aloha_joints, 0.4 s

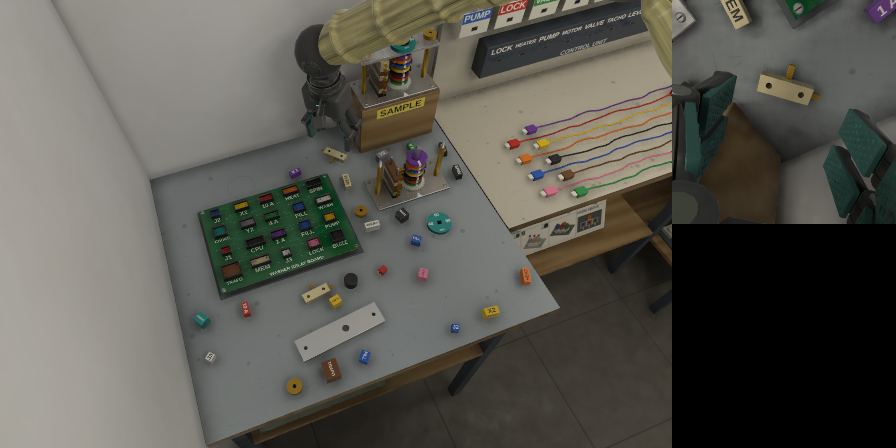R joints 118 12 17 73 -39 -51 97, 922 -262 902, 3 -14 -99, 96 28 -1, 76. Torso joints 657. Base. Camera 396 246 1679, 39 -38 -84, -71 -70 -2
[2.064, 0.214, 0.299, 1.278, -0.674, -0.890, 1.695, 0.68, 0.657, 0.000, 0.000, 0.000]

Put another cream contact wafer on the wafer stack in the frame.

[2.053, 0.212, 0.296, 1.279, -0.679, -0.873, 1.701, 0.68, 0.657, 0.000, 0.000, 0.000]
